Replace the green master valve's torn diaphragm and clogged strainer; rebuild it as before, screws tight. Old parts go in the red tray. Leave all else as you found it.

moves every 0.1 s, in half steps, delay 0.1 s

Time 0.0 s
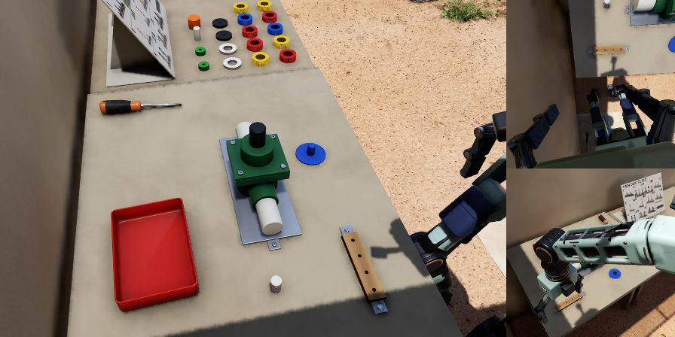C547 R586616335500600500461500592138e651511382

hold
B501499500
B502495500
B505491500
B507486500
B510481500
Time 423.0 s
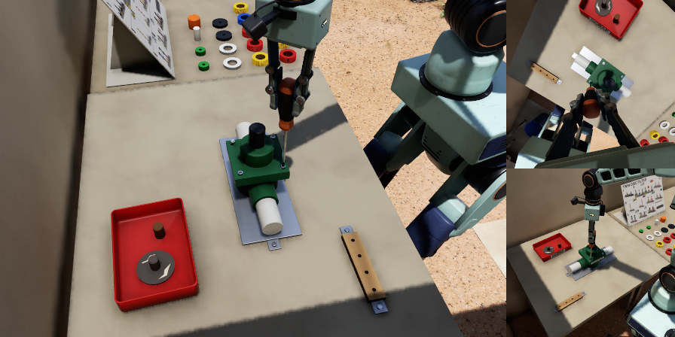C547 R516615393500600500418500557028e587512431

R500506502500564500500
hold
hold
hold
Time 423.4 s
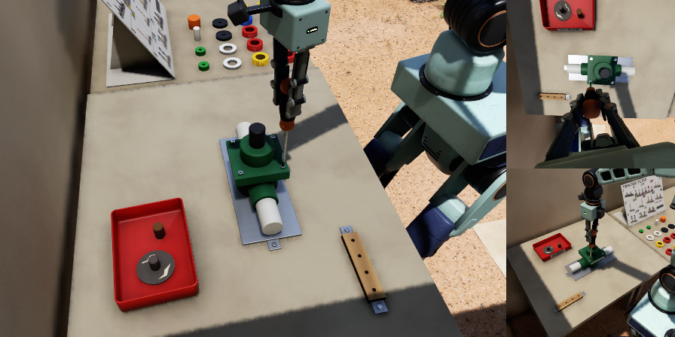C547 R515615393500600500453500588028e587512430

R500506502500544500500
R500506502500586500500
R500506502500602502500
R500506502502594502500
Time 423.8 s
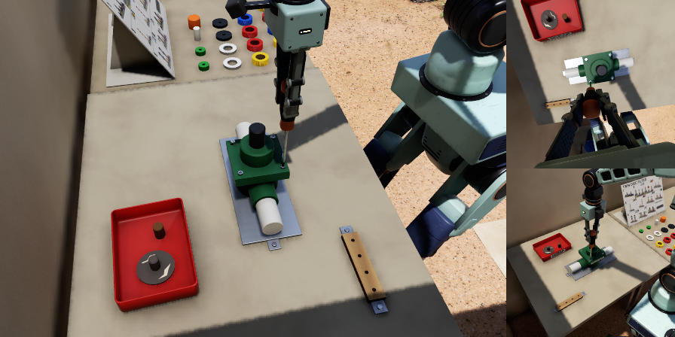C547 R515615394500600500473500596028e588512430

R500506502500560500500
R500506502500526500500
hold
hold
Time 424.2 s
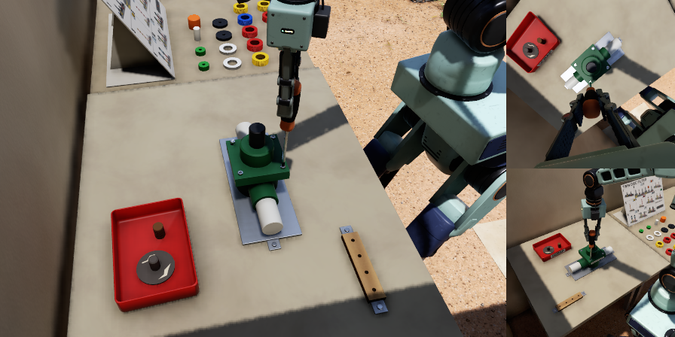C547 R516615394500600499526500597028e588512430

R500506500500494500500
R500504502500486500500
R500496500
R502488502502488500500
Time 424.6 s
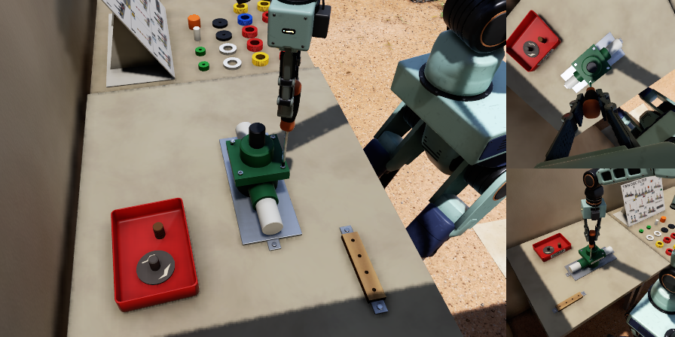C547 R516615394500600500523500597028e588512430

R505486507500456500500
R506492515500420500500
R508494529500404500500
R509496541500400498500
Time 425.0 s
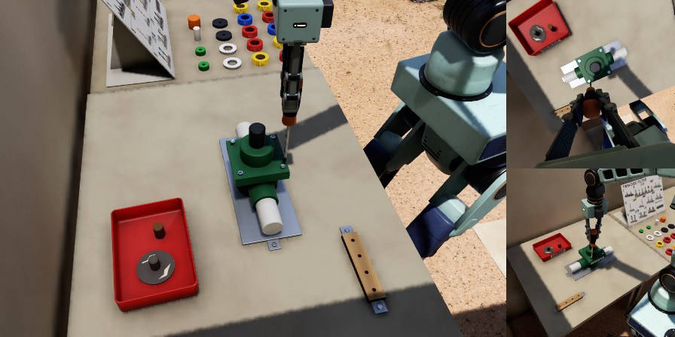C547 R517613395500600500489500599028e590512431

R503496554500398498500
R490496564500400500500
R472496566500400500500
R455498558502400500500
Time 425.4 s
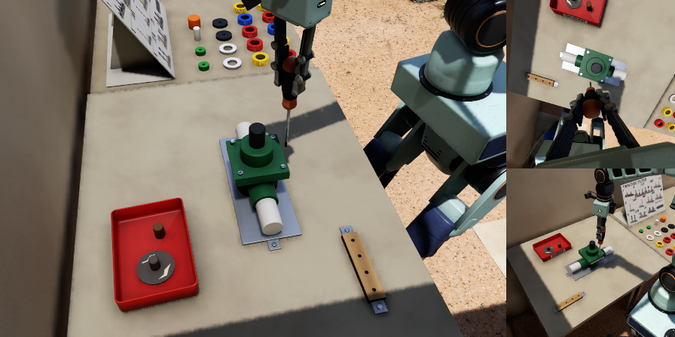C547 R517612407500600500424500565028e594511433

R439500544502398500500e449510514
R429500527500398500500e439514515
R428498507500398500500
R434500486500400500500
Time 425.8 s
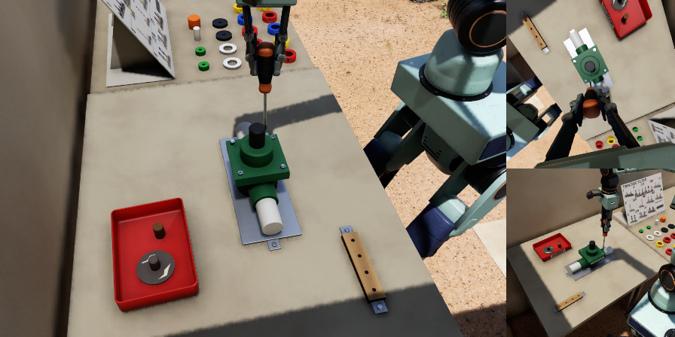C547 R505612417501600500400501495028e584513436

R447502474500400502500
R460502473498400502500
R477502475498400500500
R486502482498406500500
